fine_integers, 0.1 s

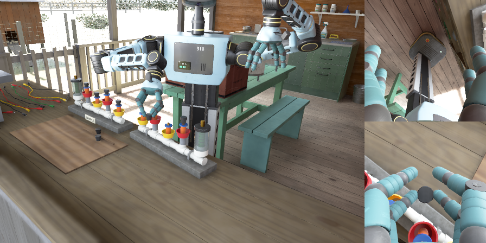R 502 -64 1065, 64 10 -76, 16 -99 1, 18, tips 19 -17 131, 19 17 131, -19 19 132, -19 -18 131. L 349 340 1254, 0 0 -100, 64 -77 0, 112, tips 19 66 131, 19 -66 131, -19 -66 131, -19 66 131. Base. Camera 1413 355 1465, -88 -27 -40, -31 95 3
50234,-6399,106536,-28934,-2400,-10668,1826,1871,-1727,13128,1857,1719,13092,-1857,1867,13165,-1857,-1819,13115,34916,34019,125414,-29527,-10725,-24,11170,1856,6610,13105,1857,-6605,13106,-1857,-6606,13105,-1857,6613,13102,0,0,0

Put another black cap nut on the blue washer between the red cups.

49582,-215,106878,-28388,-3673,-10529,1865,1870,-1746,13133,1857,1746,13124,-1857,708,12820,-1857,-671,12717,34906,34063,125389,-29536,-10729,-11,11170,1855,6610,13104,1857,-6605,13106,-1857,-6606,13105,-1857,6614,13101,-3,-2,1
